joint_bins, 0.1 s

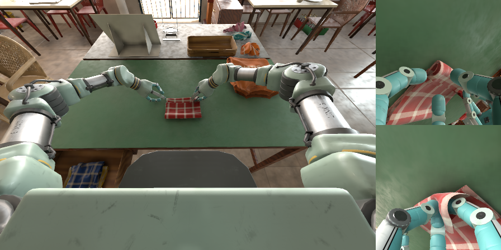R joints 84 22 -111 67 -71 43 7, 634 -39 838, 17 55 -82, -96 -10 -27, 0, tips 0 -6 148, 9 8 148, -5 2 148. L joints 76 39 -96 70 -73 52 -10, 628 157 849, 21 -62 -75, 95 -6 31, 34, tips 0 25 147, 22 -12 147, -22 -12 147. Torso joints 370. Base. Head 0 58. Camera 96 1 1389, 53 0 -85, 0 -100 0

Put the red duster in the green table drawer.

128 128 128 128 128 128 128 55 128 118 135 138 134 139 118 134 140 128 128 128 128 128 128 128 61 128 128 128 128 128 128 128 128 128 128 128 128 128 128 128
